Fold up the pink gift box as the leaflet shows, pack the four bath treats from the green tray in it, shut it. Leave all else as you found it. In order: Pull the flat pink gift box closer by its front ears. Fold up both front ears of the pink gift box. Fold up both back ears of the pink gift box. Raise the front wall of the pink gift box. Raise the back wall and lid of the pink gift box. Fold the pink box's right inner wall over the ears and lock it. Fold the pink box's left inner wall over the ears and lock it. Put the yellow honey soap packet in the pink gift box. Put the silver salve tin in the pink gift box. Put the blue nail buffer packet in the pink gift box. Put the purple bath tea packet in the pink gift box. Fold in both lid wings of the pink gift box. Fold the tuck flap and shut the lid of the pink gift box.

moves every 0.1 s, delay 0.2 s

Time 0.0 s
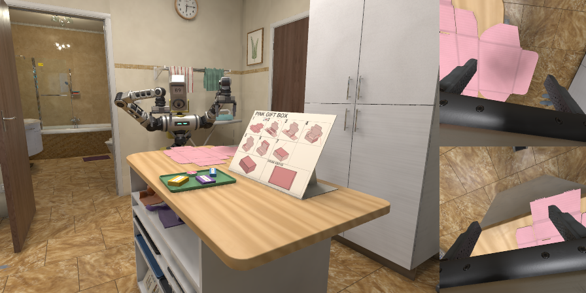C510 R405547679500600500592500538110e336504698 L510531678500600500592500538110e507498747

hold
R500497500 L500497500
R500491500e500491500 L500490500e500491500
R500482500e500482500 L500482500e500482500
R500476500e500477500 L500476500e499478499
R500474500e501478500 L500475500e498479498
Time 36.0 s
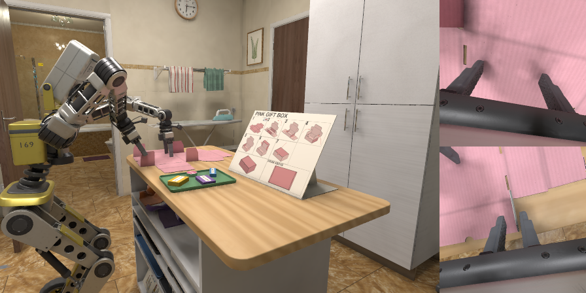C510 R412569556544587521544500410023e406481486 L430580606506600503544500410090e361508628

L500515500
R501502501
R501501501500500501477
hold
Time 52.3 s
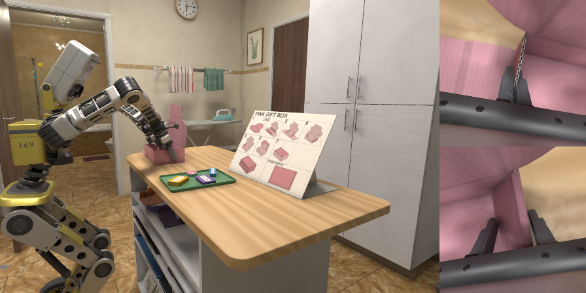C510 R442577575537591519545500411051e417496500 L421578624547585524544500410002e338505647

R502501499
R501502500500499500490
R500502500499499500490
R501502500498500500490
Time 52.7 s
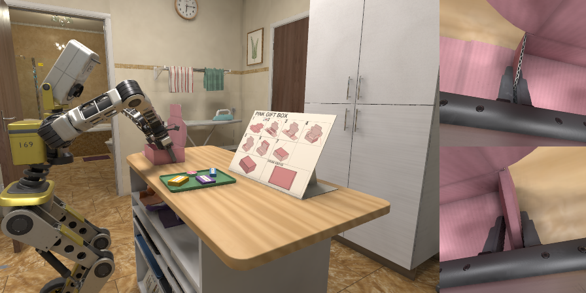C510 R443579573536591519545501411023e418498498 L421578625547585524545500410002e338505647

R500502501499499500490
R500502502499499500491
R499502503499499499493
R499502504499499499494
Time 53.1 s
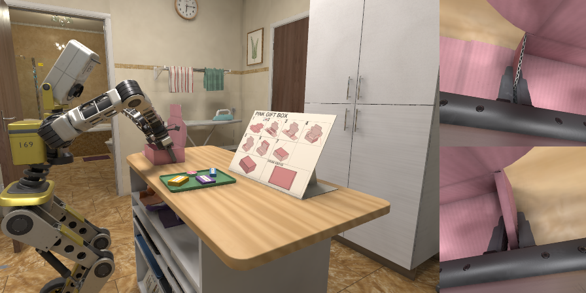C510 R443579573536591519545501411015e419498497 L421578625547585524545500410002e338505647

R498502505500499500494
R498502505500499500495
hold
R498502505500500500500
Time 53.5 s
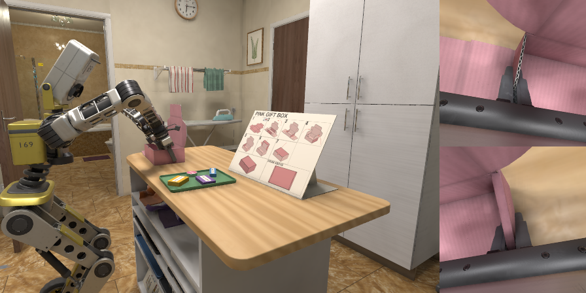C510 R443579572536591518545500411009e418498497 L421578625547585524545500411002e338505647

R499501503498500499500
R499503503497500499508
R499506503
R499510503498500499500
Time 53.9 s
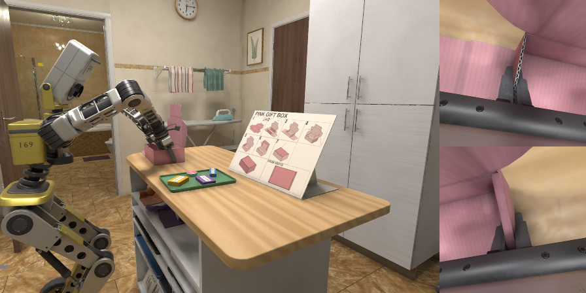C510 R443578572537591517544499410009e418498497 L421578625547585524545500410002e338505647

R499516503499500499508
R499517503
R499516503
hold
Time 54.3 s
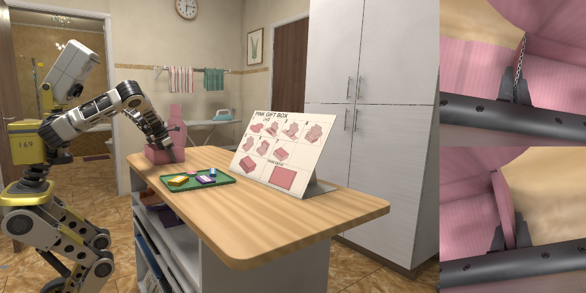C510 R443580572536592516544498410010e418499498 L421578625547585524545500411002e338505647

hold
hold
R500509504500500498490 L501505500500501500528
R500505504501499498500 L500498499
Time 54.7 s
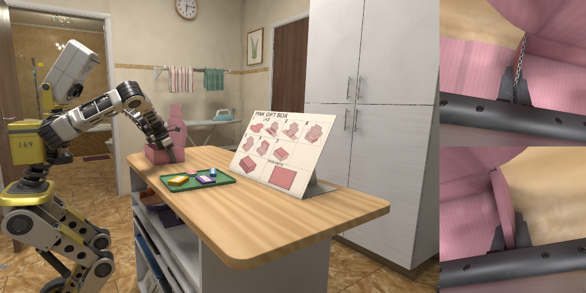C510 R443580572536592516544498410010e419499498 L421578625547585524545500411002e338505647

R500504504 L496486498
L491472497e486485500
L488464499e481482500
L486465506498500500489e475487504
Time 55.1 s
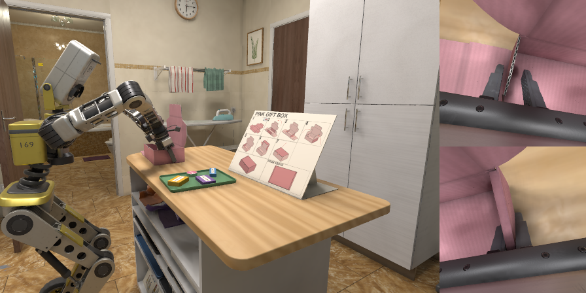C510 R443580573535592517546499411009e419499498 L419574624547585523544500410030e336504648

L480475520490502502500
L473486533482504504487
L470492540478504506500
L470493540477505506493
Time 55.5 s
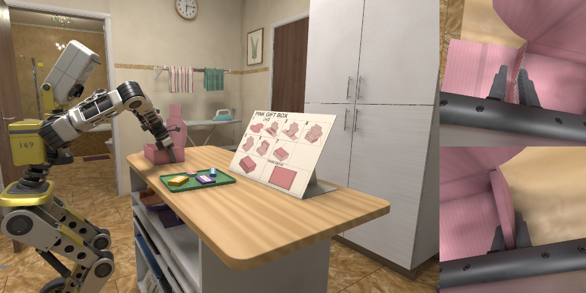C510 R443580573535592517546499411009e419499498 L411561629546587514542492410008e324500650

R501504501502501498500 L473497540478505504500
R501504501504501499500 L478504542480504503500
R501504501506501500500 L487515542483504501500
R501504500507501501500 L495526540487503498500
